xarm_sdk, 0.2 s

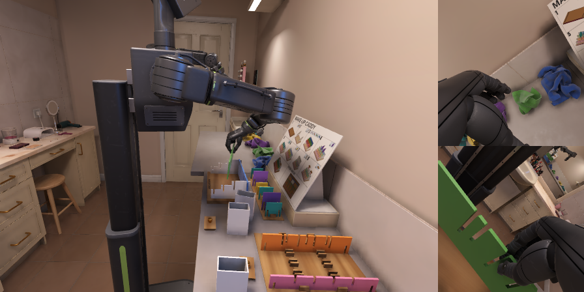R 343 125 183, -4 17 -98, -99 16 7, 0, tips 14 33 104, 19 46 105, 5 43 105, -8 36 47, -18 35 43. L 388 417 417, 0 0 -100, -100 0 0, 81, tips 13 10 103, 18 -89 104, 3 -89 105, -11 -90 102, -24 -88 86. Base. Camera 56 -761 497, 23 93 -30, 97 -23 4
right.set_servo_cartesian([342.9, 125.2, 183.4, 175.9, 9.4, -99.7])
right.set_gripper_position(0)
right.move_thumb(14.2, 33.2, 104.4)
right.move_index(18.8, 46.0, 105.0)
right.move_middle(4.7, 43.1, 104.6)
right.move_ring(-8.3, 36.5, 47.0)
right.move_little(-18.4, 34.7, 42.5)
left.set_servo_cartesian([387.8, 417.3, 416.7, 179.9, -0.1, -89.9])
left.set_gripper_position(850)
left.move_thumb(12.6, 10.3, 103.3)
left.move_index(17.8, -89.0, 104.3)
left.move_middle(3.3, -89.5, 105.3)
left.move_ring(-10.6, -90.1, 102.1)
left.move_little(-23.7, -87.8, 85.8)
base.move(0.0, 0.0, 0.0)

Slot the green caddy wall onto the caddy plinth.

right.set_servo_cartesian([342.9, 124.0, 174.7, 176.5, 6.6, -97.1])
right.move_thumb(18.7, 64.5, 86.2)
right.move_index(15.9, 29.2, 96.4)
right.move_middle(3.4, 27.9, 94.6)
right.move_ring(-8.4, 35.8, 46.6)
right.move_little(-18.1, 34.8, 42.6)
left.set_servo_cartesian([387.7, 417.3, 416.8, 179.9, -0.2, -89.9])
